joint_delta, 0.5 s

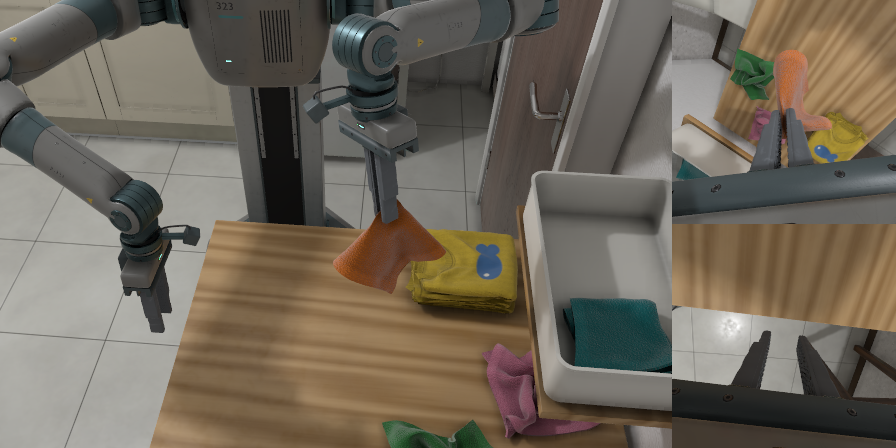R joints 102 28 -119 97 90 -63 -18, 658 -152 132, 13 0 -99, 99 -7 13, 37. L joints 119 36 -99 90 98 -96 -4, 674 252 437, 22 13 -97, -80 -55 -25, 8. Torso joints 725. Base. Camera 1388 198 1184, -68 -2 -74, -2 100 -1

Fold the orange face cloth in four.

L583525506424461426161497 B500500500
